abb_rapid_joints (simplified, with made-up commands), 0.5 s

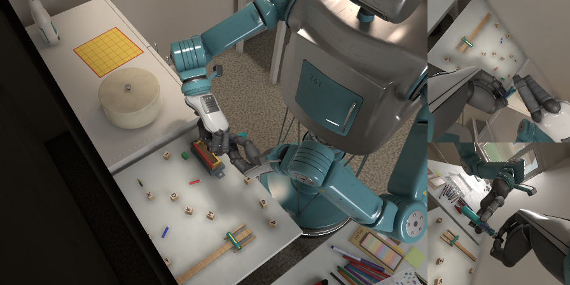R joints 74 22 -34 102 73 -82 -25, 547 -43 301, 33 19 -92, 16 95 26, 0, tips 17 35 106, 19 57 108, 6 45 63. L joints 70 22 -39 104 84 -85 140, 489 -30 298, -14 -98 -11, -29 -6 96, 8, tips 16 -36 124, 25 -59 125, 7 -59 125. Torso joints 252. Base. Camera 833 294 1020, -36 -41 -84, -73 68 -2
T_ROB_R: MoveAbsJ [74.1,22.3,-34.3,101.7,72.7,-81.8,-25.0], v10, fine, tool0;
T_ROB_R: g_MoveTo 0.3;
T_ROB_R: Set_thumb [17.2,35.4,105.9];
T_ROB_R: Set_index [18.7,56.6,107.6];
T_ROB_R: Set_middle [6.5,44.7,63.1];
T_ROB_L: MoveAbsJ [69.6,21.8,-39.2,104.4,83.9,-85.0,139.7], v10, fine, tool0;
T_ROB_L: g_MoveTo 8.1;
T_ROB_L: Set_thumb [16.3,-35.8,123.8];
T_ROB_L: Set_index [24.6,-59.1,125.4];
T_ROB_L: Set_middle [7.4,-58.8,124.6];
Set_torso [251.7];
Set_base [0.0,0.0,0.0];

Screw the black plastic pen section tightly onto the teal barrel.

T_ROB_R: MoveAbsJ [82.6,19.3,-41.5,98.3,68.7,-91.2,-20.4], v80, fine, tool0;
T_ROB_R: g_MoveTo 0.0;
T_ROB_R: Set_thumb [18.2,40.4,104.8];
T_ROB_R: Set_index [19.7,50.6,104.6];
T_ROB_R: Set_middle [6.5,44.2,63.7];
T_ROB_L: MoveAbsJ [83.2,17.8,-48.0,103.0,78.4,-98.4,150.7], v150, fine, tool0;
T_ROB_L: g_MoveTo 0.0;
T_ROB_L: Set_thumb [20.5,-63.8,110.8];
T_ROB_L: Set_index [21.2,-44.1,119.4];
T_ROB_L: Set_middle [5.7,-45.2,117.7];
